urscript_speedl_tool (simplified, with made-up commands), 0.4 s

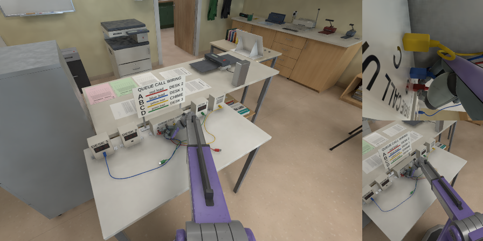R -136 786 776, -100 0 5, -1 96 -29, 0, tips 10 41 121, 16 61 122, 7 33 70, -8 29 64, -17 31 57. Base. Camera 829, 0 66 75, 100 0 0

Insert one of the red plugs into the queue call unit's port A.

speedl(in_tool([-0.003, 0.004, -0.002, 0.00, 0.00, 0.00]), a=5)
rq_move(255)
set_thumb([-0.009, -0.068, 0.037])
set_index([-0.014, 0.065, 0.035])
set_middle([-0.001, 0.004, 0.026])
set_ring([-0.002, 0.001, 0.017])
set_little([-0.002, 0.002, 0.017])
set_base([0.001, 0.000, 0.001])
